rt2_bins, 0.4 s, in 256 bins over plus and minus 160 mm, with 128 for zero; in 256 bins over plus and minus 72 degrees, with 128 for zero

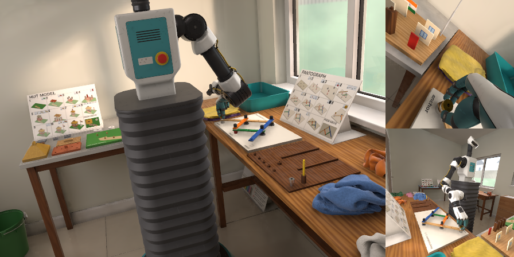R 426 -398 59, -1 1 -100, 100 2 -1, 18, tips 14 30 124, 23 63 125, 5 62 126, -9 41 58, -21 41 52. Base. Camera -1267 114 634, 92 -18 -34, -24 -96 -12

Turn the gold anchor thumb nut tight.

0 127 129 128 128 128 53 247 128 128 128 128 128 128 128 128 128 128 130 126 128 128 128 128 128 128
